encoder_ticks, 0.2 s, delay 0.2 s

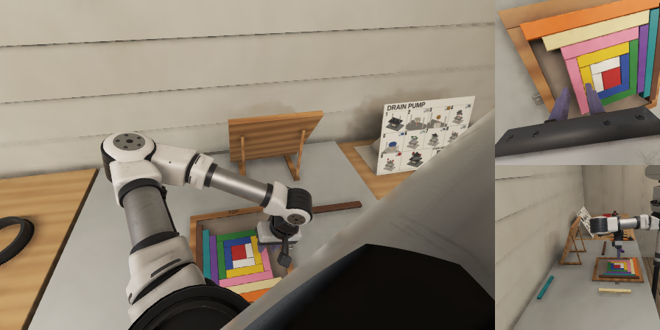R joints -4 96 108 141 95 87 -111, 392 -219 53, 9 21 -97, 42 88 23, 30. Torso joints 666. Base. Camera 236 -44 657, 57 -38 -73, -56 -83 0
2000,3141,3272,3652,3125,3034,788,30,666,0,0,2048

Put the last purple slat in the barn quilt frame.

2077,3146,3196,3607,3061,3040,937,39,666,0,0,2048
